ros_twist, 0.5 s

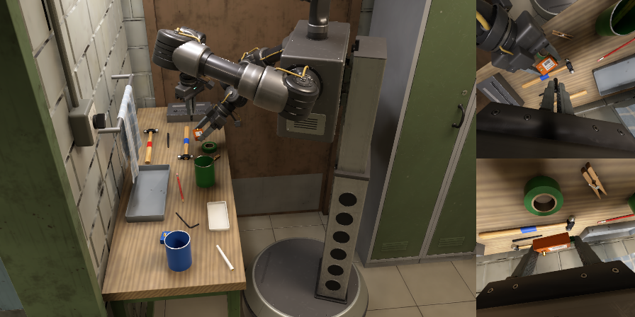R 482 -60 85, 64 36 -68, -49 87 0, 69. L 496 -26 201, 5 -8 -100, 36 93 -6, 7. Base. Camera -58 1333 971, 22 -80 -56, -97 -26 -1

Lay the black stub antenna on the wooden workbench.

right_twist: {linear: {x: 0.000, y: 0.000, z: 0.000}, angular: {x: 0.00, y: 0.00, z: 0.00}}
right_gripper: {position: 0.059}
left_twist: {linear: {x: -0.076, y: 0.222, z: 0.029}, angular: {x: -0.32, y: -0.30, z: -0.44}}
left_gripper: {position: 0.000}
cmd_vel: {linear: {x: 0.000, y: 0.000}, angular: {z: 0.000}}
